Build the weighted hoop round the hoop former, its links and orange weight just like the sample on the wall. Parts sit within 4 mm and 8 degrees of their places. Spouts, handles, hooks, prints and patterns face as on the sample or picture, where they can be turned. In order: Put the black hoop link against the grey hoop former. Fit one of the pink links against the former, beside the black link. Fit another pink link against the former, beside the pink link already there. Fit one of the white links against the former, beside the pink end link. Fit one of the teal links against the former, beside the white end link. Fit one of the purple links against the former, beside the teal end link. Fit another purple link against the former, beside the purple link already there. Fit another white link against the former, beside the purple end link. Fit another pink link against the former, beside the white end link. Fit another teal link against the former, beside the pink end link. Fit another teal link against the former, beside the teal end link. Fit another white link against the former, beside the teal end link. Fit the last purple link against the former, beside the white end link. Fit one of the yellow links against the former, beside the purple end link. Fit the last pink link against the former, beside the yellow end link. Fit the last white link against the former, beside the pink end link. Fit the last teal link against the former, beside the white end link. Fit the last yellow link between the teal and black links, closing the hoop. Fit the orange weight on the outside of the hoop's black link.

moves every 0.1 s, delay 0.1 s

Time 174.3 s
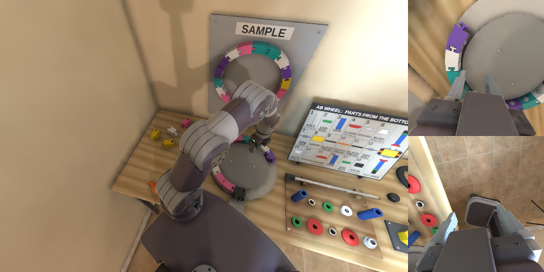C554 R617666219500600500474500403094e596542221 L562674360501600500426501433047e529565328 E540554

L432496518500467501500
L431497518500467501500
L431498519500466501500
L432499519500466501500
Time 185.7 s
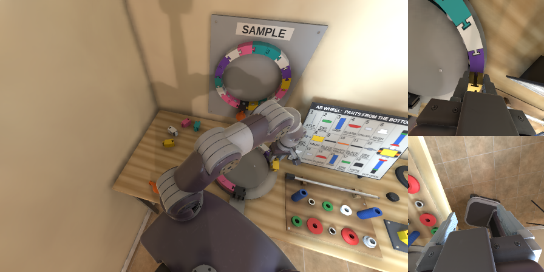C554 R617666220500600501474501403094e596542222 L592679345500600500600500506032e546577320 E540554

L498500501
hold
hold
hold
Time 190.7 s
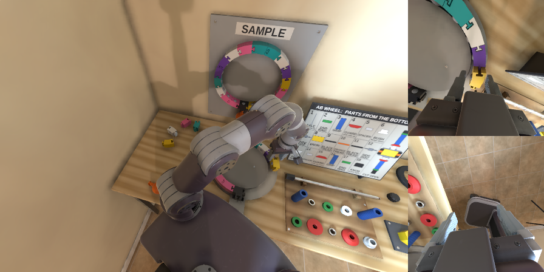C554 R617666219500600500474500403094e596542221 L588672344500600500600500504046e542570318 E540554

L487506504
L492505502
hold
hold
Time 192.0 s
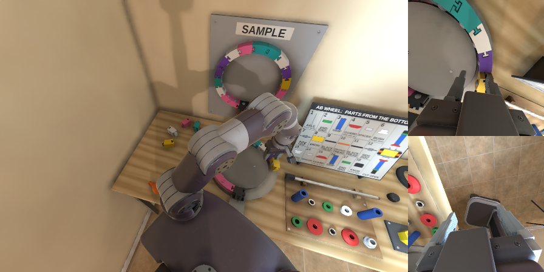C554 R617666220500600500474500403094e596542221 L586676345501600501600499504046e542571319 E540554

L496512499
L496513499
L496515499
L496515498
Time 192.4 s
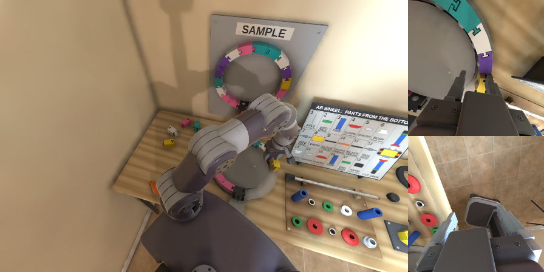C554 R617666220500600500474500403094e597542222 L586677346502600501600498504046e543572320 E540554

L497514498
L497513498
L497513498
L498513498
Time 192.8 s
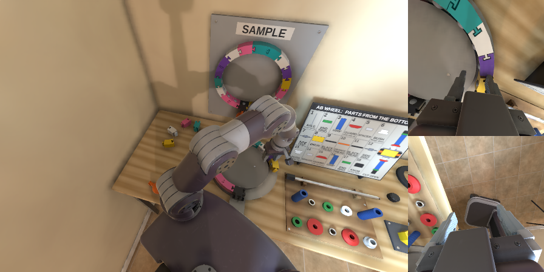C554 R617666220500600500474500403094e597542221 L586680346502600501600498504046e543574320 E540554

L498508497
L498504497
L498502498
L498499499
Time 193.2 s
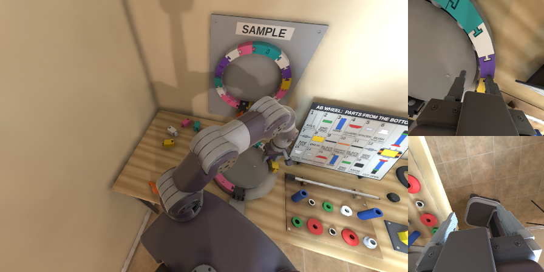C554 R617666219500600500474500403094e596542221 L585681345501600500600499505046e543574320 E540554

L498497499
L498494499
L498493499
hold
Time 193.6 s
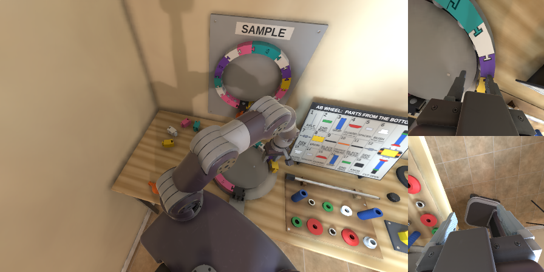C554 R617666219500600500474500403094e596542221 L585679345500600500600500504046e543573320 E540554

L499498500
hold
hold
L492495504500501500500
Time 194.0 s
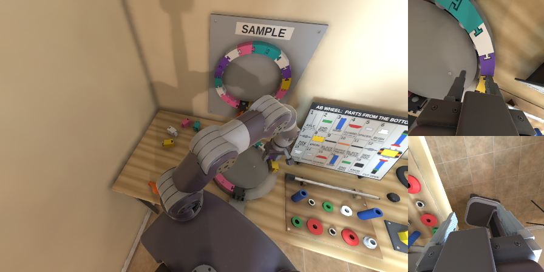C554 R617666219500600500474500403094e596542221 L585679345500600500600500504046e543573319 E540554

L484490510500503500500
L474488517500505500500
L465488522500507500500
L456490529500508500500
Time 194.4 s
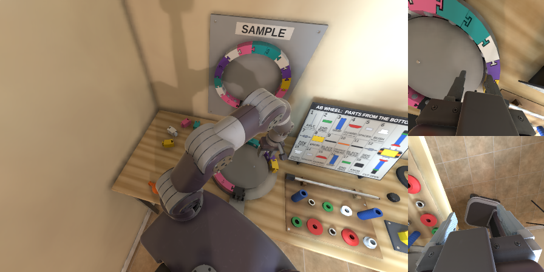C554 R617666219500600500474500403094e596542221 L575675351500600500600500497046e536568323 E540554

L450493534500509500500
L447496535500510501500
L446498536501511501500
L446498536501511501500
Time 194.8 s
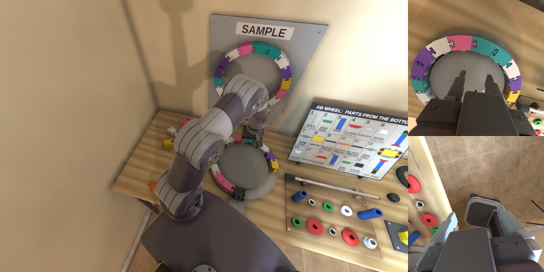C554 R617666219500600500474500403094e596542221 L554673366500600500599500483046e524564331 E540554

L445499536501510501500
L445500535501510501500
L446500535501511501500
L446499536500511501500
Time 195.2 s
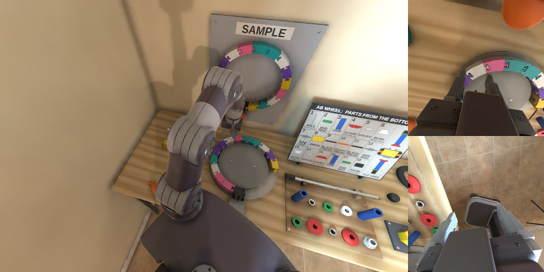C554 R617666219500600500474500403094e596542221 L531673381500600500595500468046e511564339 E540554

L446499536500510501500
L446499536501510501500
L446500536501511501500
L446499536501511501500
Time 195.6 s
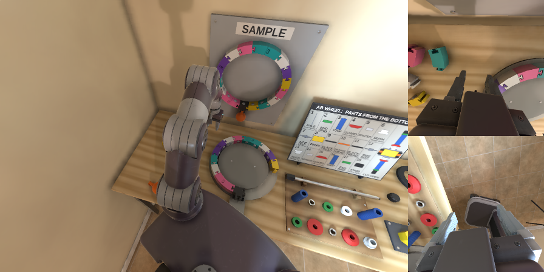C554 R617666219500600500474500403094e596542221 L509672396500600499589499454046e499568347 E540554

L446500535501510501500
L449501533501509501500
L453502530501509501500
L461504525501508501500
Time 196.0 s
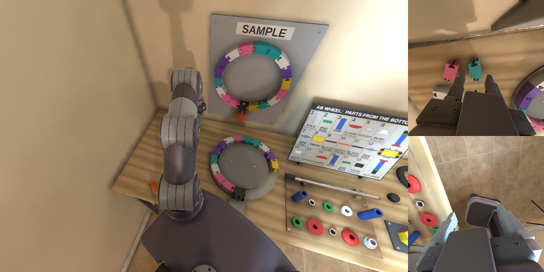C554 R617666219500600500474500403094e596542221 L488673410500600499581499442046e487575354 E540554

L470506520501506501500
L480507513501504500500
L489506507
L495503503
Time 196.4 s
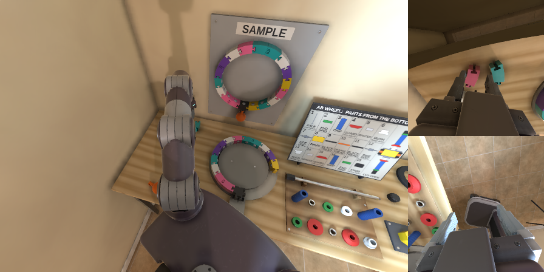C554 R617665219500600500474500403094e597542221 L479676416501600500577499437046e482582357 E540554

L498500501
hold
hold
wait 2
L501499498
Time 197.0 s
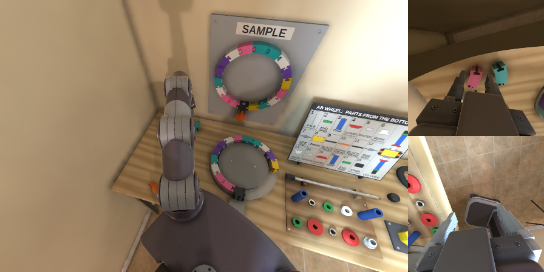C554 R617666219500600500474500403094e596542221 L478676417500600500577500437046e482583358 E540554

hold
hold
hold
L501505499
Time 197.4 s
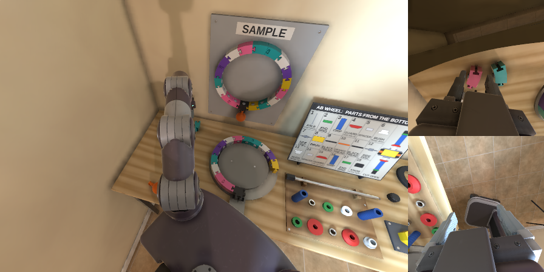C554 R617666219500600500474500403094e596542221 L479676416500600500577500437046e482583358 E540554

L502511500
L502515500
L501515499
L500513498
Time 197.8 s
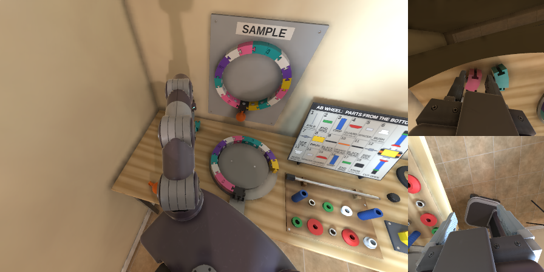C554 R617666219500600500474500403094e596542221 L479682416500600500577500437046e482587359 E540554

L499509499
L499504499
hold
hold
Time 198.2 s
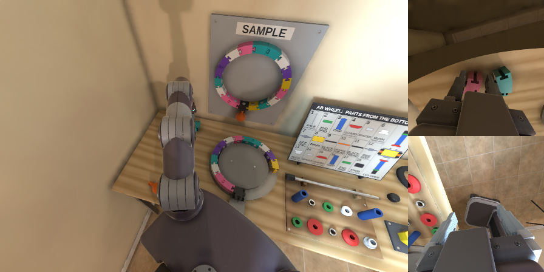C554 R617666219500600500474500403094e597542221 L479685416500600500577500437046e482589359 E540554

L500499499500500501460
L500499499500500501460
L500499499500500500462
hold
hold
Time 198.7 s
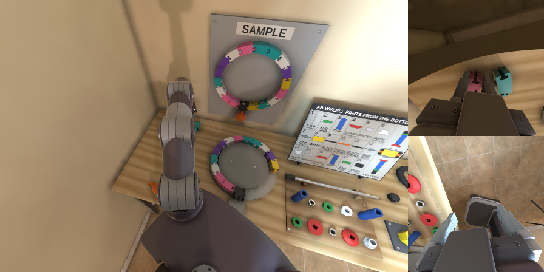C554 R617666219500600500474500403094e596542221 L479685416500600500577500437032e482589359 E540554

hold
L500494500
L500485500
L500476499
L501471498
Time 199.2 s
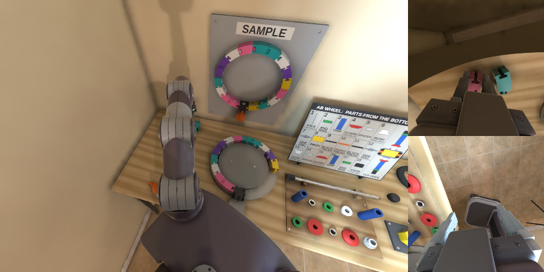C554 R617665219500600500474500403094e596542221 L479681416500600500577500437032e482585358 E540554

L506471494
L514475488500499500500
L525482480500497500500
L535488472499496500500
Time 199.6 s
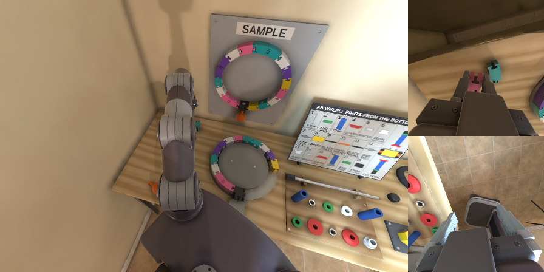C554 R617665219500600500474500403094e597542221 L484671413500600501578501438032e486575354 E540554

L544493466499495500500
L550497461499495499500
L553499458500494499500
L554499457499494499500
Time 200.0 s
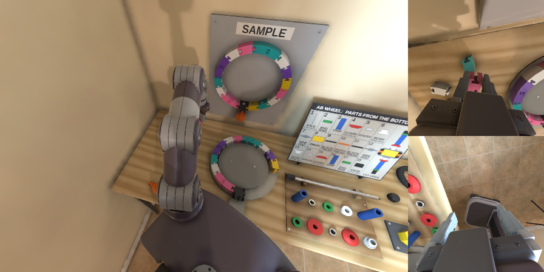C554 R617666219500600500474500403094e596542221 L503668399499600501582501443032e497565345 E540554

L554499457499494499500
L554500458499494499500
L554500457499494499500
L555499457499494499500
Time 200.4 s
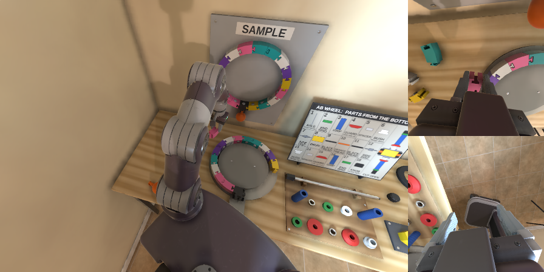C554 R617666219500600500474500403094e596542221 L525668381499600501587501451032e509560336 E540554

L554500457499494499500
L554500457499494499500
L554500458499494499500
L555499458499494499500
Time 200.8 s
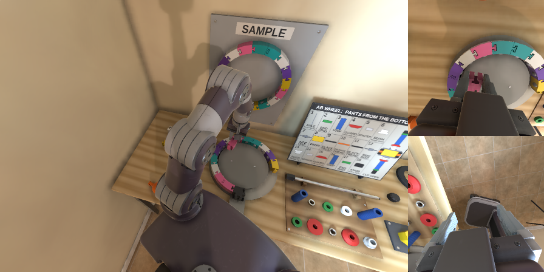C554 R617666219500600500474500403094e596542221 L548669364499600501591501459032e522559327 E540554

L555499458499494499500
L554500457499494499500
L552501459500494499500
L549502461500495499500
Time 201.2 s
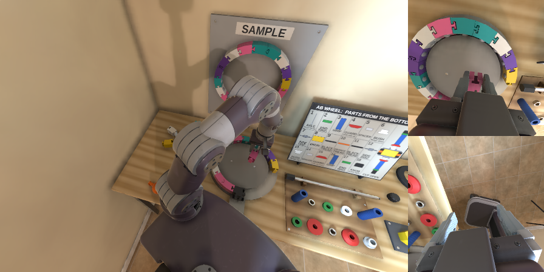C554 R617666219500600500474500403094e596542221 L571669346499600500595501468032e534562317 E540554

L543503466499496499500
L534506473499496499500
L524508481
L515508488500498499500
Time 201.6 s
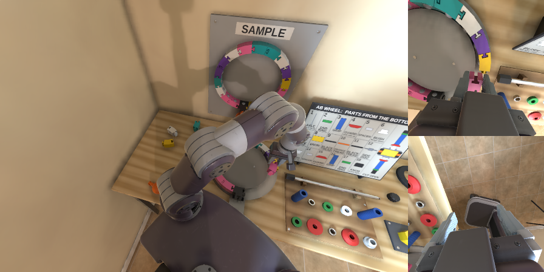C554 R617666219500600500474500403094e596542221 L588671334499600500597501474032e543567311 E540554

L508505493
hold
hold
hold
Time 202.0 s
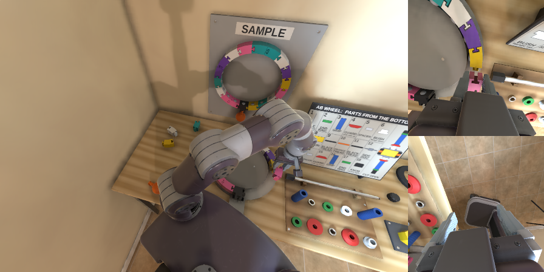C554 R617666219500600500474500403094e596542221 L591673331499600501597501475032e544569311 E540554

hold
hold
L498500500
L498500501
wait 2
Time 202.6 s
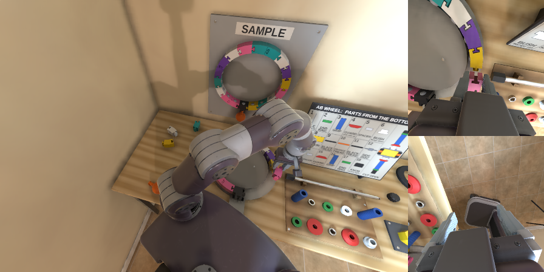C554 R617666219500600500474500403094e596542221 L591673331499600500597501475032e544569311 E540554

hold
L498500501
L498501502500499500500
L498502502
L499501502500499499500
L499502501
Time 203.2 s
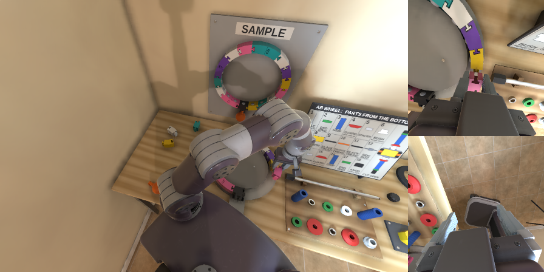C554 R617666219500600500474500403094e596542221 L591674332499600500597501476032e545569311 E540554

L498502500
L498503500
L499503500
hold
